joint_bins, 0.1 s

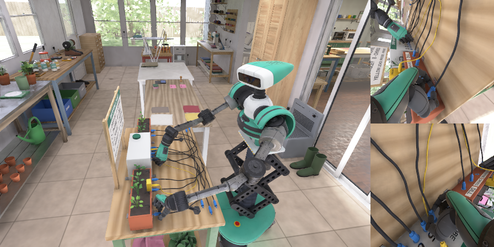R joints 63 -1 -50 57 30 -68 -72, 663 24 34, 63 -36 -68, -5 86 -51, 3, tips 19 33 107, 18 57 108, 7 45 63, -10 43 56, -22 42 50. L joints 68 47 -55 42 108 -64 -124, 658 410 31, 56 9 -83, 0 99 11, 3, tips 19 -34 107, 19 -57 108, 6 -45 63, -10 -43 56, -22 -42 50. Torso joints 236. Base. Camera 640 1030 864, -14 -86 -49, -99 14 3

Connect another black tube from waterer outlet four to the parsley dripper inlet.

126 131 129 132 129 133 127 1 128 128 128 128 128 128 128 128 128 128 128 128 128 128 128 125 130 130 133 128 133 125 2 128 126 126 128 129 127 128 128 128 128 128 128 128 128 128 128 128 128 128
